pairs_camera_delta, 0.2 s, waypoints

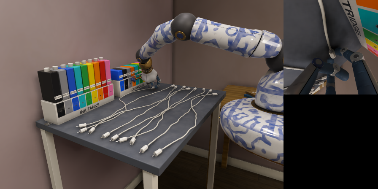R 66 -41 1224, 24 60 76, 27 -79 55, 27, tips 0 29 103, 16 10 149, -15 8 147. Base. Camera 352, -4 -95 -31

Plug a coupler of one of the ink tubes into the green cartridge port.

position x=+0 y=+1 z=+0 rotation rx=-0.1 ry=+0.0 rz=-0.1 grip=-14 index index_x=-7 index_y=-6 index_z=-1 middle middle_x=+11 middle_y=-7 middle_z=-4 | base forward=+0 left=+0 turn_left=+0.0
